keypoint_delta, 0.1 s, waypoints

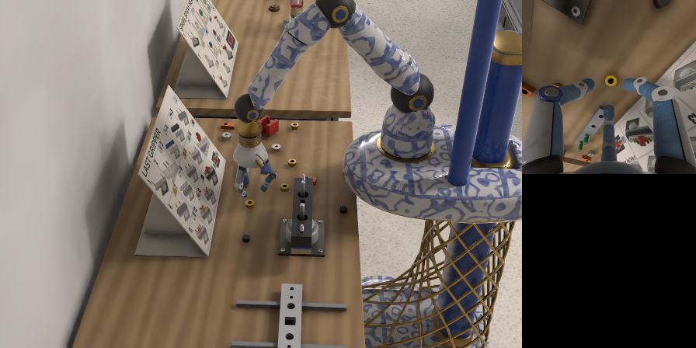R -46 1222 1582, 0 100 1, -100 0 7, 48, tips 0 -32 146, 27 16 146, -27 16 146. Base. Camera 2142, -1 60 80, 100 2 0

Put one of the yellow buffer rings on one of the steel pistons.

R497521506498500500498499500t500501500i500500500m500500500 B500500500
